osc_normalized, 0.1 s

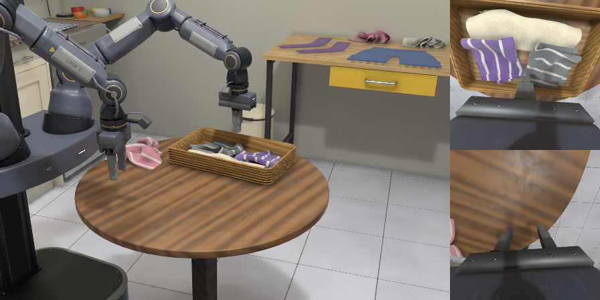R 424 -77 111, 0 0 -100, 28 -96 0, 52. L 561 364 105, 0 0 -100, -100 4 0, 0. Camera 1275 -1134 731, -42 82 -39, 89 45 0

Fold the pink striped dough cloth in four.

[-0.020, 0.076, 0.001, 0.001, -0.001, 0.098, 0.05, 0.000, 0.000, 0.000, 0.000, 0.000, 0.000, 1.00]
